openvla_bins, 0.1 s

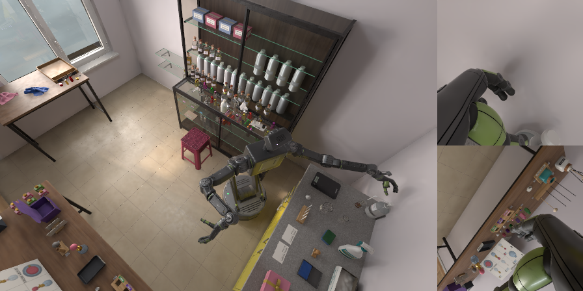R -104 521 1235, -93 -3 37, -4 100 -1, 96, tips 15 -12 123, 21 106 124, 4 106 125, -13 107 122, -28 104 102. L 1265 344 1466, 21 98 -1, -96 21 -21, 62, tips 15 -8 124, 24 -85 125, 6 -86 125, -10 -40 66, -21 -39 59. Base. Camera 1688, 4 -56 -83

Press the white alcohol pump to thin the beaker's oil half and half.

128 128 128 128 128 128 255 128 128 128 128 128 128 128 128 128 128 128 128 128 128 128 119 138 116 123 129 129 166 128 128 128 128 128 128 128 128 128 128 128 128 128 128 128 128 128 128
